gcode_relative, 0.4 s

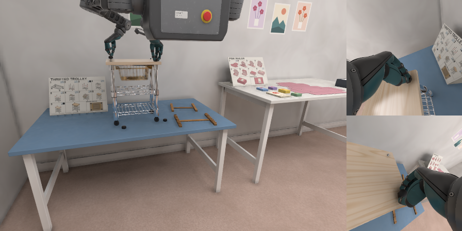R 429 19 441, 0 -1 -100, 72 -70 1, 21, tips 15 26 124, 25 61 125, 6 63 126, -11 43 56. L 618 290 460, 1 -1 -100, 31 -95 2, 0, tips 15 -42 124, 24 -50 125, 6 -50 125, -10 -42 60. Base. Camera -856 325 529, 89 -30 -34, -31 -95 2

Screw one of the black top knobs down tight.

T1 G91 G1 X-0.5 Y0.2 Z0.3 A0.0 B0.1 C1.7 S18.8
T1 M100 (thumb) -6.1 -29.2 10.1
T1 M100 (index) 3.1 15.3 5.8
T1 M100 (middle) 0.6 15.2 6.3
